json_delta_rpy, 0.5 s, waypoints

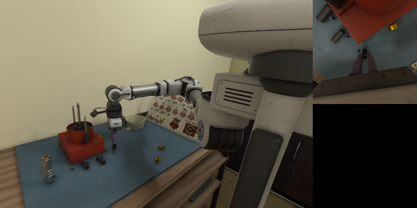R 666 91 966, 0 0 -100, 93 -38 0, 15. Base. Camera 89 435 1362, 65 -69 -30, -71 -70 7

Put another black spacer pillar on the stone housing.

{"arm": {"position": {"x": 71.1, "y": 41.7, "z": 180.7}, "rotation": {"roll": -0.3, "pitch": -0.4, "yaw": -14.8}, "grip": 0.00}}
